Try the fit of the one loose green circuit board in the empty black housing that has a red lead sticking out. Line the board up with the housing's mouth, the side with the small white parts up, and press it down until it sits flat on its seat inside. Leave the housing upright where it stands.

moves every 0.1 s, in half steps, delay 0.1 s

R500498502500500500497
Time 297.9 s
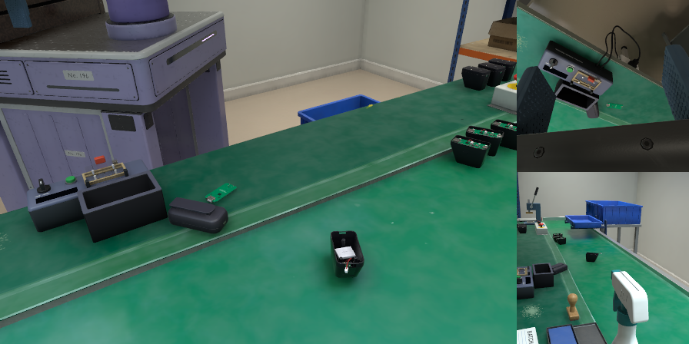C530 R378534440500600499527501596094e399399498

R516504498500498502500
R542516490499496504493
R572528481497492506500
R593536474497490510497
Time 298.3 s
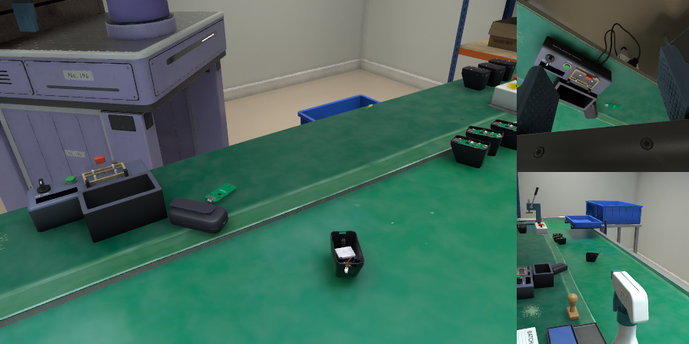C530 R386537437497600499524502597087e403400494

R606540470496486514500
R606542468494484515497
R604540469494482515500e590528453
R604542469493480517497e588532455
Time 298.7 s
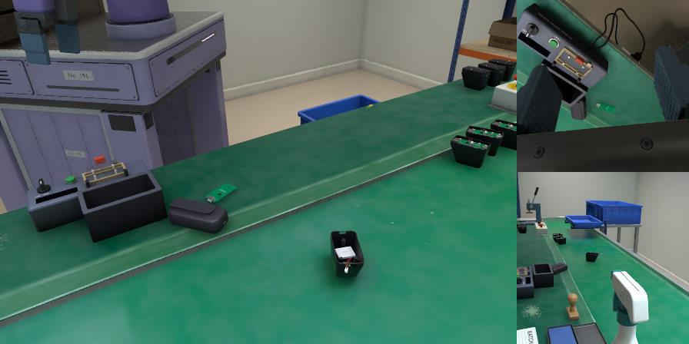C530 R410546430486599494512507599081e421406483

R602544469493476521500e589538457
R602544467492474523496e597544462
R602544467490472525500e604550467
R598544466490470527497e617556477
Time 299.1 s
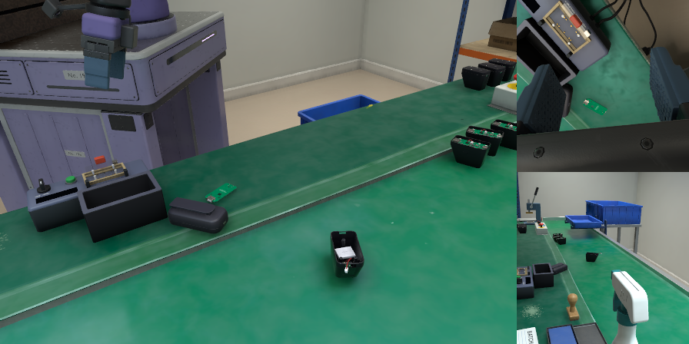C530 R432557422472595486491512599074e441415475

R598548466490468529500e637566490
R598550468487466530497e649574504
R596550468487462534500e649582517
R592550469486460536497e644590526
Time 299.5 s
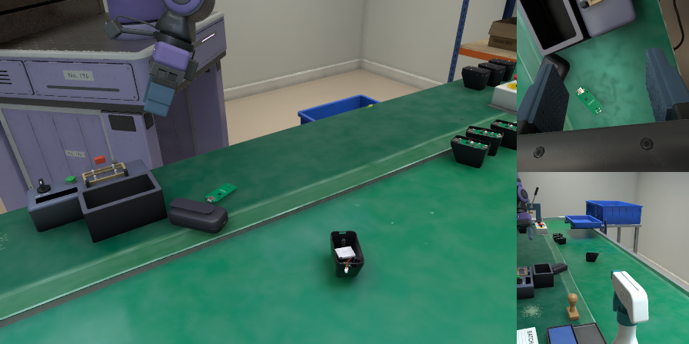C530 R453568414457585469463514592068e471430474

R590554469486456538500e641604534
R584558468486454540496
R573558473486456538500
R556558480489462535497
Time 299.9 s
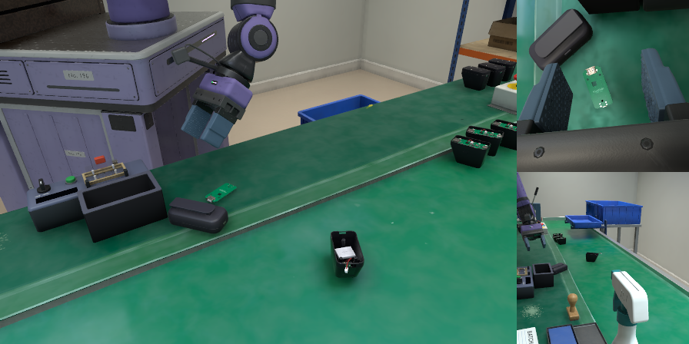C530 R472581408449567446432507573061e499454481

R535550485492472525500
R517542493494486513500
R506528499497494506500
hold
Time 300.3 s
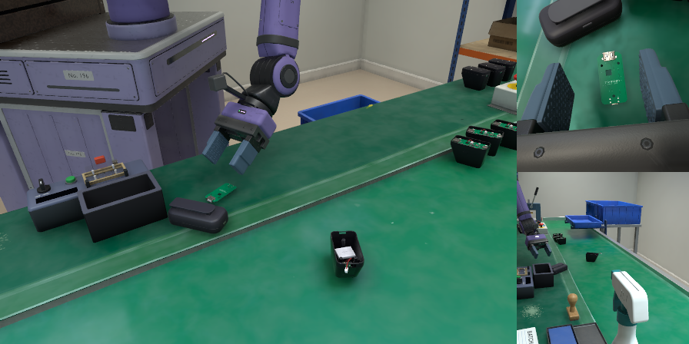C530 R478590405449557436422500563058e509468485

hold
hold
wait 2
R496496501
hold
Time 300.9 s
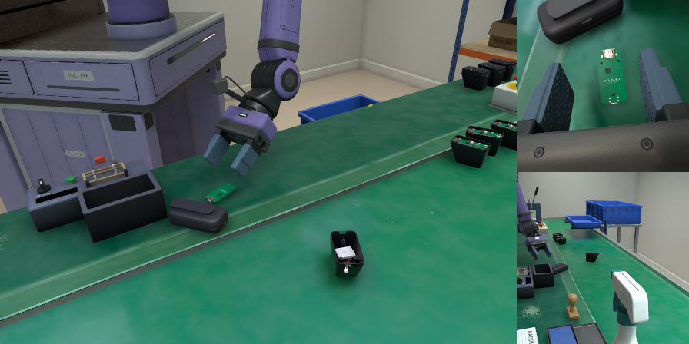C530 R478590405449558436422500563058e509469485

hold
R498496502
hold
R498498502500500500493
R499514504
R499532508500502500491
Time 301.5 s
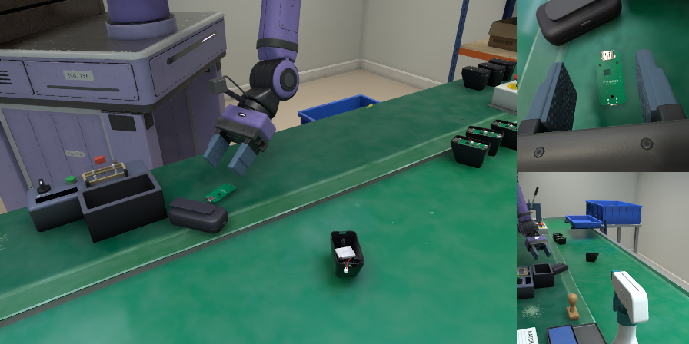C530 R477591406449558437422500563051e509469485

R500540510
R499534508
R499524504
R498514502
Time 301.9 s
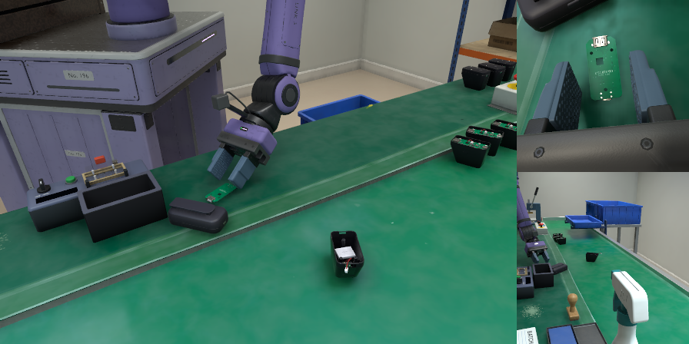C530 R477599407448558437423500563044e511476484

R500506502
hold
hold
R499500504500500500480
hold
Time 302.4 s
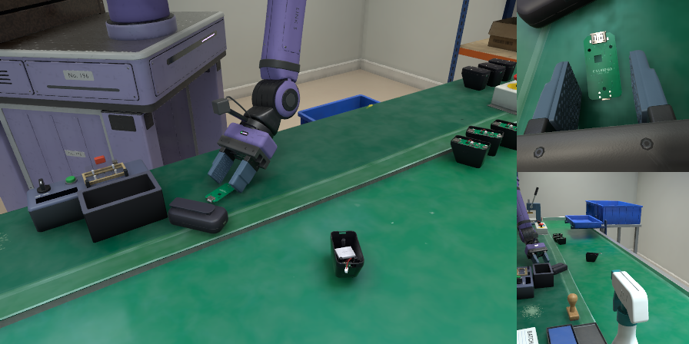C530 R477600407448557437423499563044e511477484

hold
R498500502
hold
R498500502500500498494
hold
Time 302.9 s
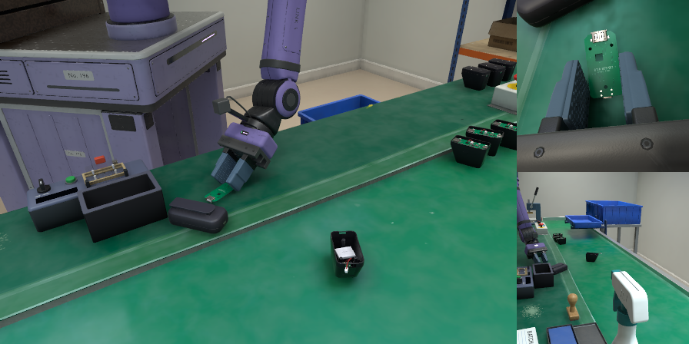C530 R478600407448557437423500563029e511477484

hold
R498478502496508489500
R495458503491520476500
R495452505486536459500
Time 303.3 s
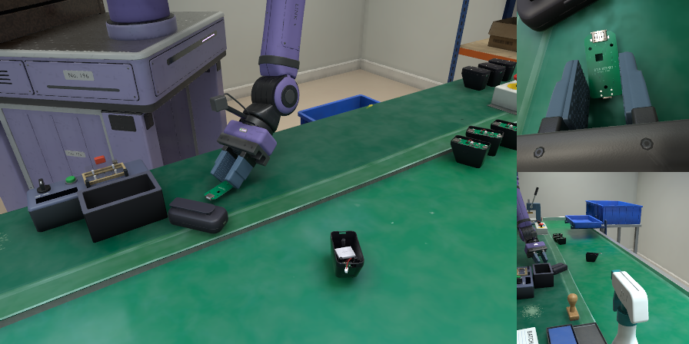C530 R477596407449560439428508569029e510472484

R495462505480546444500
R495472505477552438500
R495478505477554438500
R495480505479552438500
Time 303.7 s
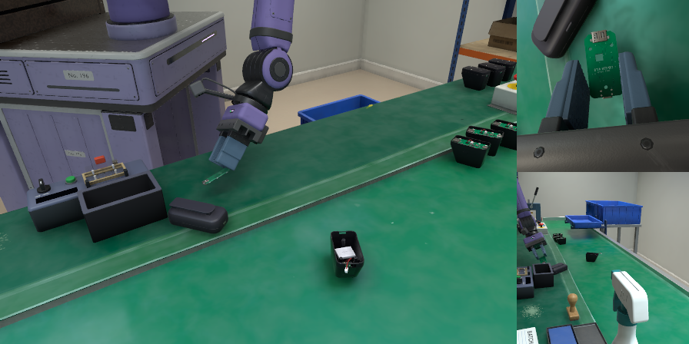C530 R477590408456572446469545584029e506462485

R497484506477552436500
R497490506477554438500
R495492505477556438500
R495492503477554438500
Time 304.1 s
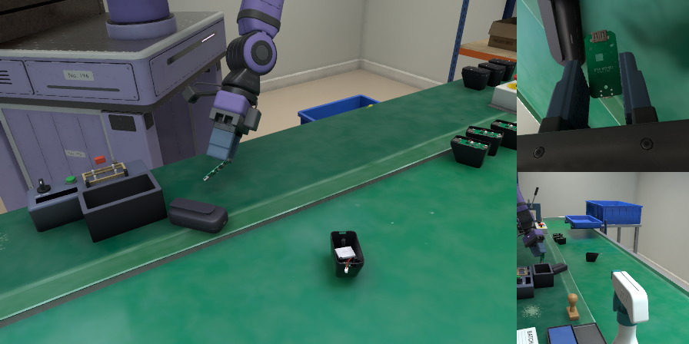C530 R476588409471580448528559575029e514466497

R499492504477552438500
R498496502477552438500
R496498501475552438500
R496502501475552438500
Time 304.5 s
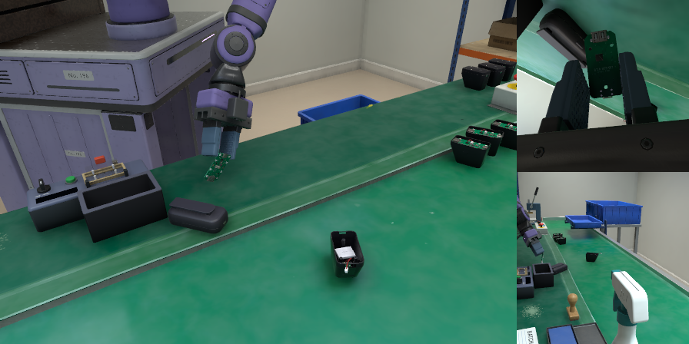C530 R476587409487580441578544544029e521476505

R498506502477552438500
R496508501480546444500e505524497
R496512501483540453500e506526499
R498516502489528466500e506528499
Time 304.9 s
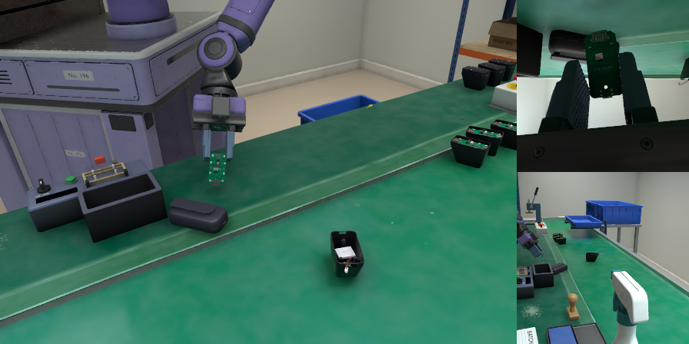C530 R476589409498573432599510507029e522481505

R498516502493518479500e505524497
R498510502496508489500e502514498
hold
R500498502500500500500
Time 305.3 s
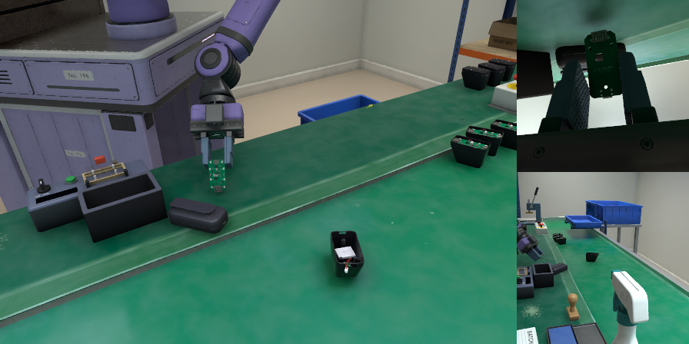C530 R475591409499571429600500499029e523484504

hold
R500500502
R500504502
R500506502
R498508500
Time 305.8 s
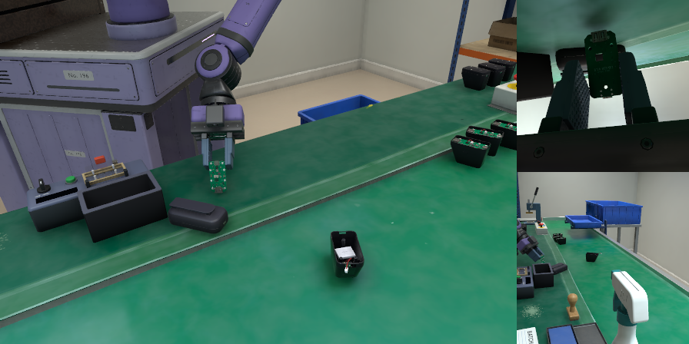C530 R476592409499571429600500499029e523485504

R498510502
R500498502
hold
hold
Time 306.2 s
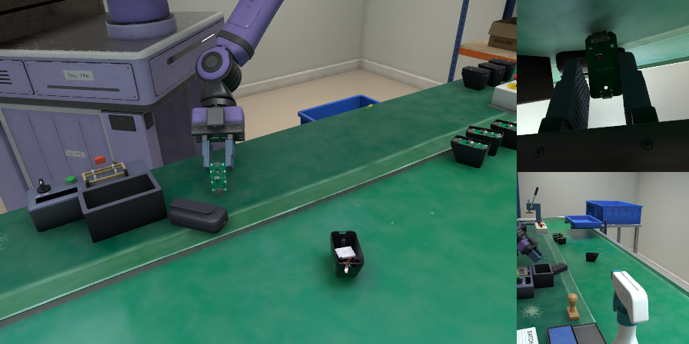C530 R476593409499571429600500499029e523486504

hold
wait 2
R498498510504500501500
R497500518508500499500
R498502524514500498500
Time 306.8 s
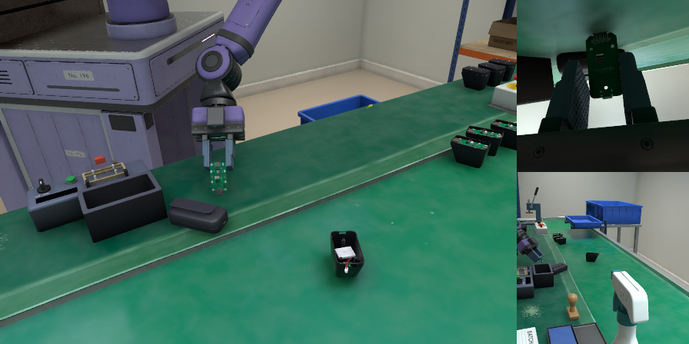C530 R476593410499573431600500499029e522483503

R498504526522500499500
R500506528528500500500
R500508528532500501500
R500510528536500499500
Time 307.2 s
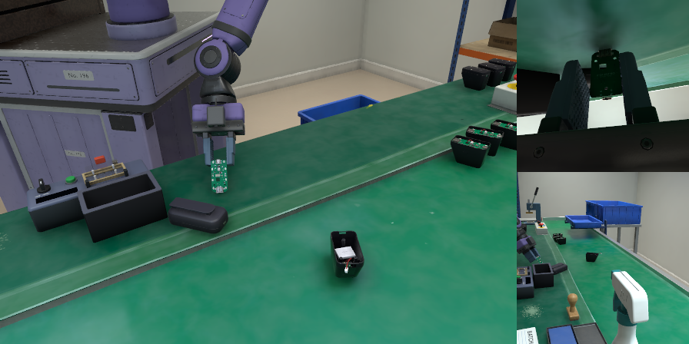C530 R476595416499584446600501499029e513469493

R498510524538500500500e407420405
R499510518535500499500
R500510516531500499500
R500510512529500498500
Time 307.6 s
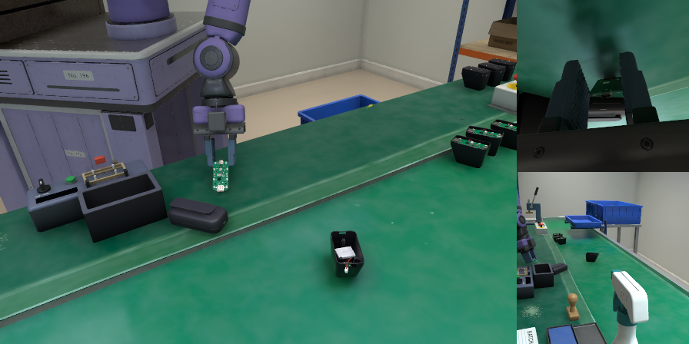C530 R476598421499595469600501499029e493454474

R498508510526500500500
R499506506524500500500
R499506506522500499500
R499506506525500498500
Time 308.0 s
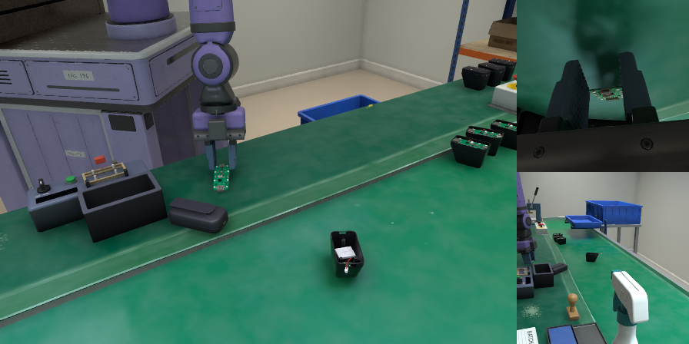C530 R476600422499599486600501499029e465449454

R499508508529500498500e355528417
R499508504531500499500e365544429
R501506506531500499500
R497502504529500498515
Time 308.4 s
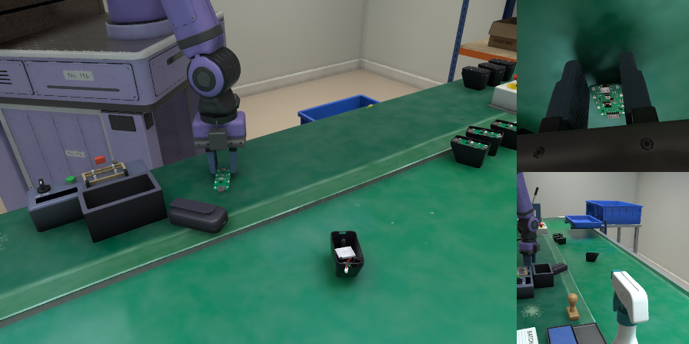C530 R476602423499600508600501499029e438457439

R497500504518500499500
hold
hold
R498496500500498500500
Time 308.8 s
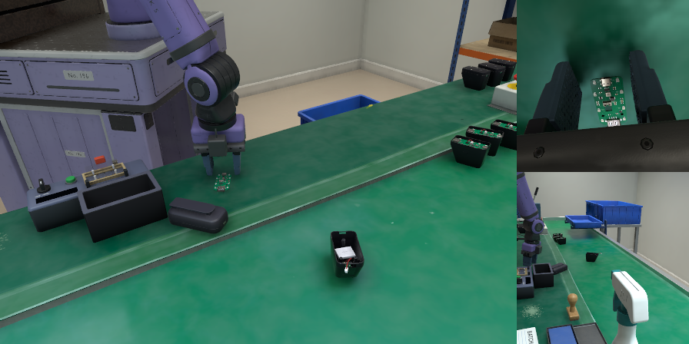C530 R476602423500599516600500499044e431461436

R499482496502482500500
R497470491502460500483
R496470487506430501500e471506494
R496478483508408501500e474520488
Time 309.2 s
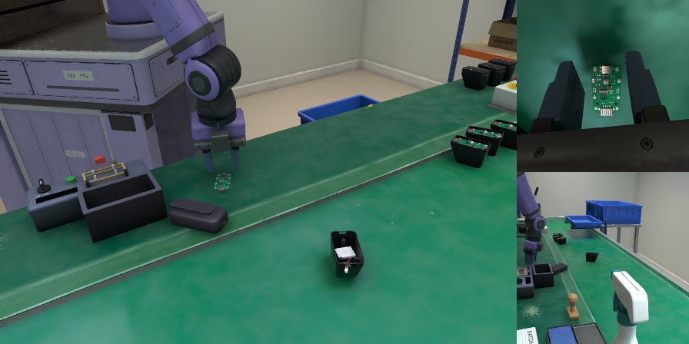C530 R475598421494598517596500529027e427461435

R495484479508398503500e487522490
R495484479507394507500e503516494
R493488479505394509500e512512498
R495492479505394509500e518504501
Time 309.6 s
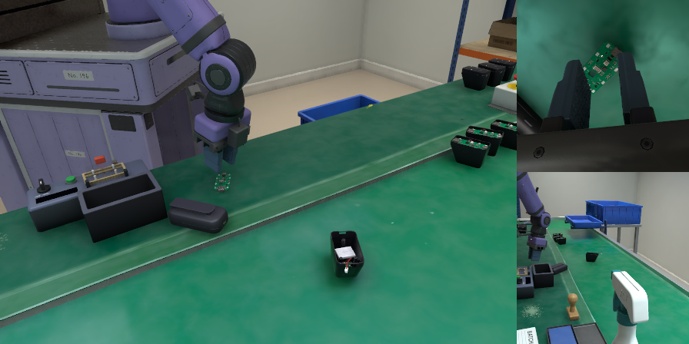C530 R474595416478597512548500588027e426464434

R497492477503396509500e520498503
R497492477500394510500e519494505
R497494477497396510500e519488507
R499496478497394510500e517484509
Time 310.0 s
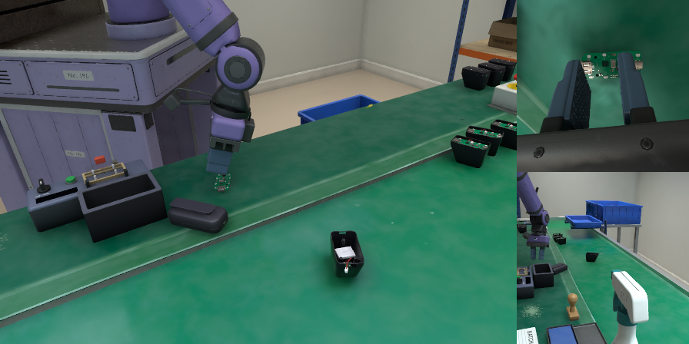C530 R474594411470595491471500596027e430463435

R501498478495394507500e511482510
R503500480493394507500e505482509
R505502481491396505500e497484506
R506504485491398505500e490490502
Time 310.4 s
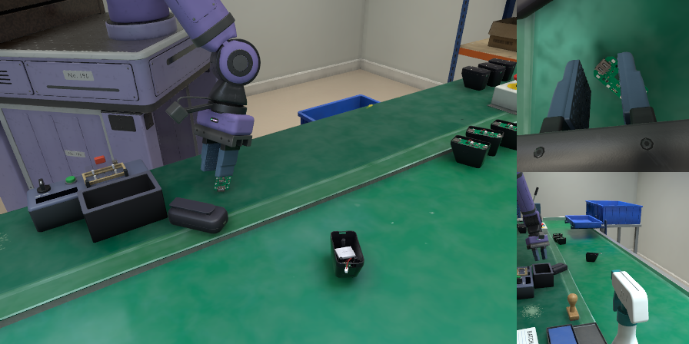C530 R475595406482592466411500546027e431459436

R505506491491418503500
R503506494494440501500
R502504498496468499500
hold
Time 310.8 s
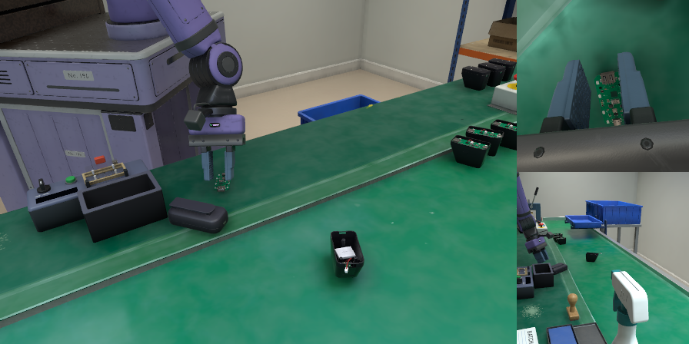C530 R476597405499591458400500501027e429459436

R497496504500500498500
R498496502
hold
hold
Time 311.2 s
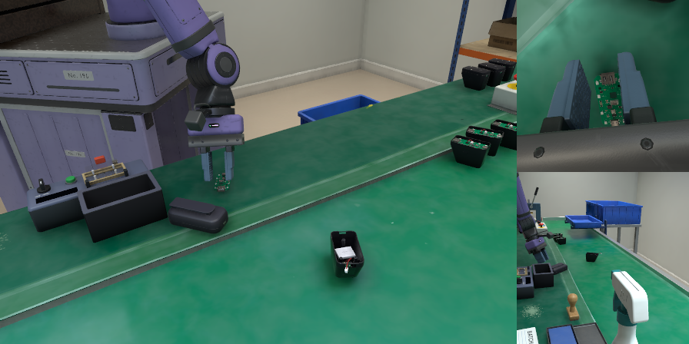C530 R476597405500591458400500501027e428459436

hold
hold
R501498504
hold
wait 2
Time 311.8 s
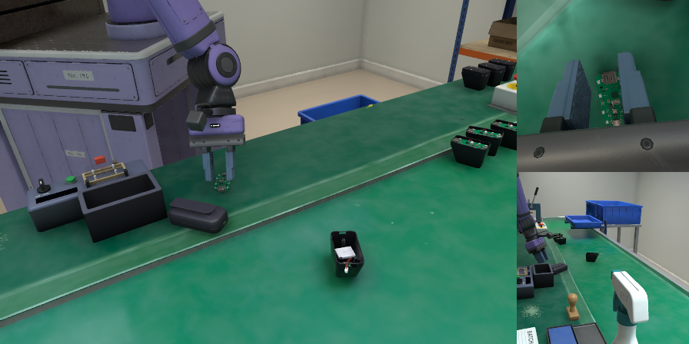C530 R476597405500591458400500501027e428459436

R496508497500502500497
R495518495500504500500
R496518497
R498512502
R497506504
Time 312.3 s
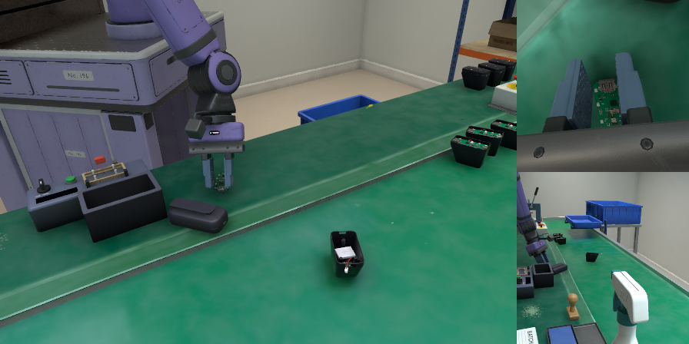C530 R475600404499591458400500503024e429463435

hold
hold
R500498502500500500483
hold
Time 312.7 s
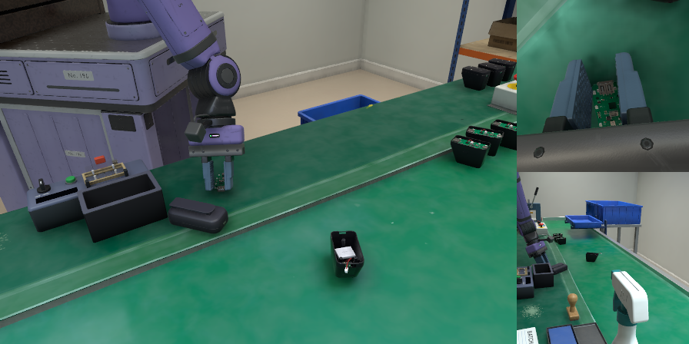C530 R475601404499591458400500503019e429463435

hold
hold
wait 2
R503470496e497480508
R508444485
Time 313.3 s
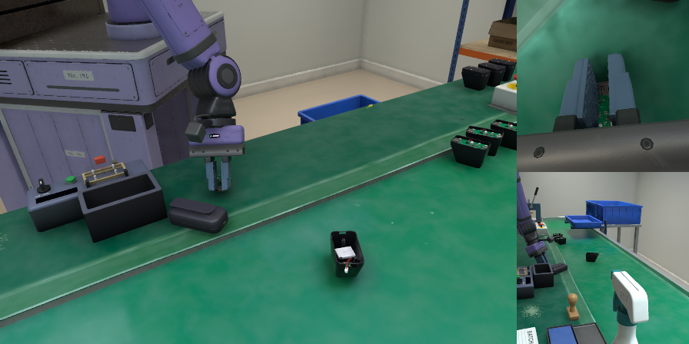C530 R476599404499591458400500503013e428462435

R522432463500496500500
R538434439500494500500
R548444422500494500500e526482514
R551458415500494500500e518506501
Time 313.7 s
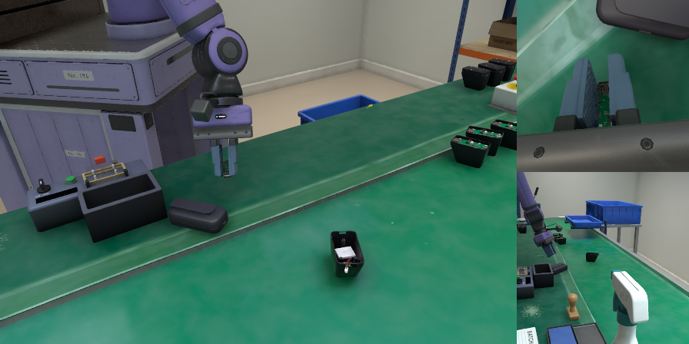C530 R483586391500591458400500499013e433453440

R554472411500492500500e514528490
R556478411498492500500e511542481
R554486409498492500500e508556477
R552492409498492500500e508568473
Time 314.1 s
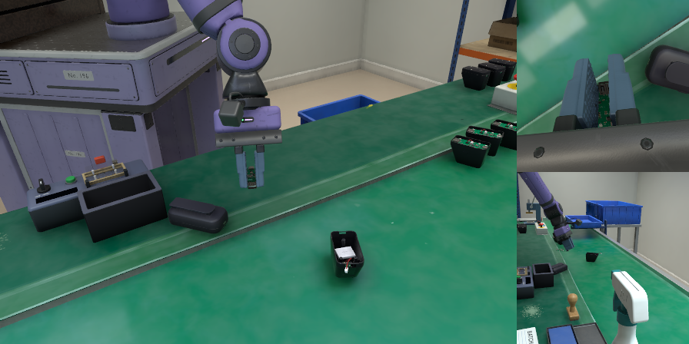C530 R495582371503591458400500494013e435462436

R547496420500494500500
R540498433500496500500
R530502450498496500500
R520502465
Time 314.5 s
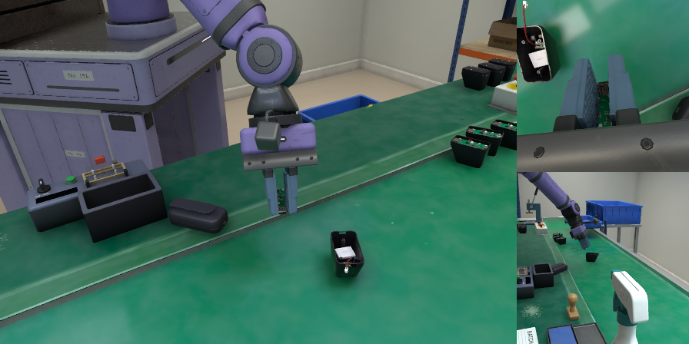C530 R504582356504591459401500490013e438475432

R511500483
R503498496
hold
hold
R517498496500500498500
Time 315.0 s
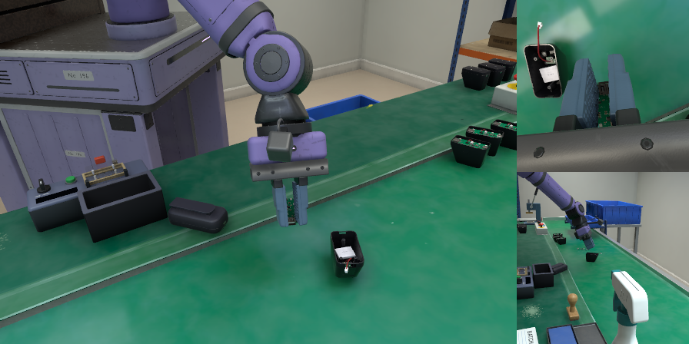C530 R505583353504591458401500489013e439478432

R536500491
R551504485499498496500
R560508481497498491500
R566514480496496487500e531560499
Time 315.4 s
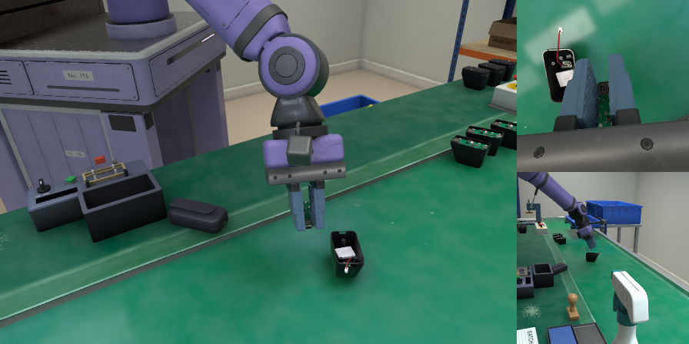C530 R514584350507590458401502489013e446486432

R562520481494496483500
R545522487494496483500
R529522492496496483500
R512516498498496488500
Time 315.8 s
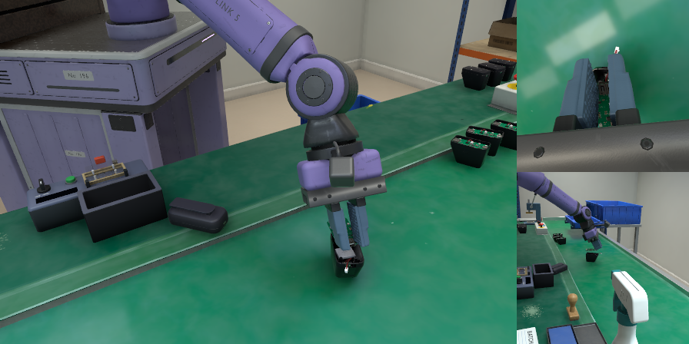C530 R526589346518588456402513486013e449496431

R504510501497498493500
R500504502
hold
hold
